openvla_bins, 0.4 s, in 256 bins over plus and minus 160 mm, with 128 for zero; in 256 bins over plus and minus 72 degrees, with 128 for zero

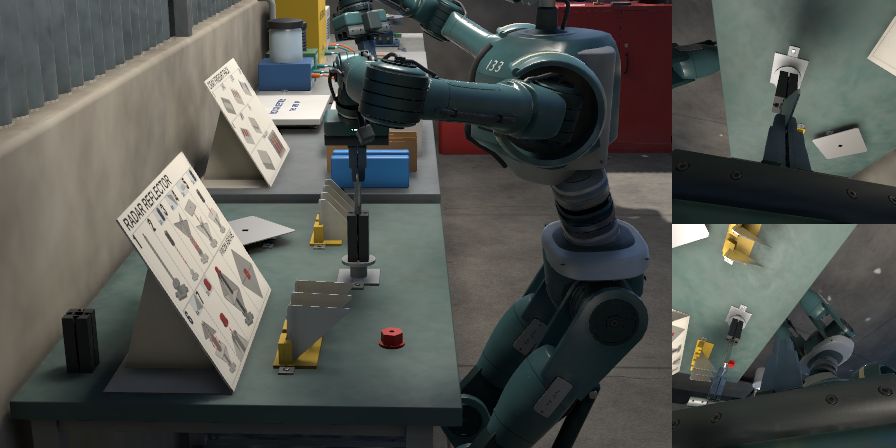R 74 -309 2079, 24 97 2, 76 -20 62, 0. L 40 -90 1831, 4 80 60, -100 0 7, 1. Base. Camera 664, -2 -96 -29

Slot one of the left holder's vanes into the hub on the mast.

128 128 128 128 128 128 0 127 132 127 126 128 128 0 128 128 128
